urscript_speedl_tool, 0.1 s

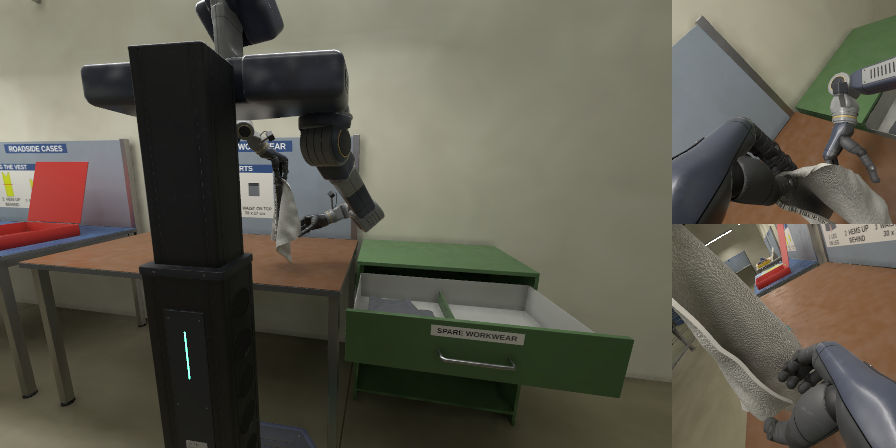R -154 224 1041, -56 47 -68, -77 0 63, 44, tips 15 17 124, 21 76 125, 4 76 125, -13 77 122, -27 79 109. L -219 11 1040, 12 98 15, -62 20 -76, 0, tips 15 -38 126, 21 -53 126, 4 -53 125, -13 -47 121, -28 -49 109. Base. Camera 1199, 0 18 98, 100 -1 0

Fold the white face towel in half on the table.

speedl(in_tool([0.000, -0.007, 0.028, 0.00, 0.00, 0.00]), a=5) # right
rq_move(138) # right
set_thumb([0.000, 0.000, 0.000]) # right
set_index([0.000, 0.000, 0.000]) # right
set_middle([0.000, 0.000, 0.000]) # right
set_ring([0.000, 0.000, 0.000]) # right
set_little([0.000, 0.000, 0.000]) # right
speedl(in_tool([0.000, 0.000, 0.000, 0.00, 0.00, 0.00]), a=5) # left
rq_move(255) # left
set_thumb([0.000, 0.000, 0.000]) # left
set_index([0.000, 0.000, 0.000]) # left
set_middle([0.000, 0.000, 0.000]) # left
set_ring([0.000, 0.000, 0.000]) # left
set_little([0.000, 0.000, 0.000]) # left
set_base([0.000, 0.000, 0.00])
